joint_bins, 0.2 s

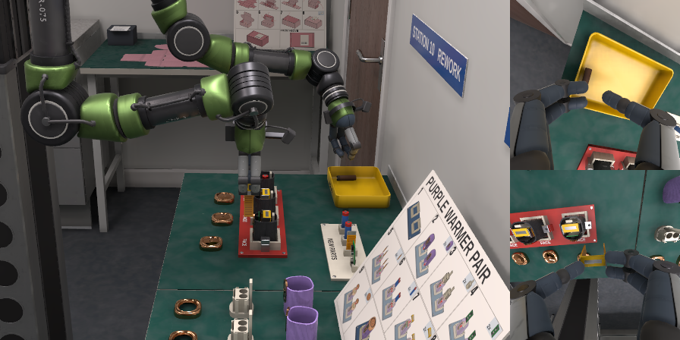R joints 2 -9 114 43 -103 98, 399 -154 155, 0 3 -100, 1 -100 -3, 26, tips 0 -22 130, 12 21 131, -12 21 131. L joints 10 20 62 49 -71 82, 643 228 71, 22 -6 -97, 30 -95 13, 18, tips 0 18 130, 12 -17 131, -12 -17 130. Torso joints 741. Base. Camera 410 -1378 706, 0 92 -39, 100 1 1

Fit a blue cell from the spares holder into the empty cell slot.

128 128 128 128 128 128 23 128 128 128 128 128 128 128 128 128 107 122 145 114 137 165 36 128 128 128 128 128 128 128 128 128 128 128 128 128
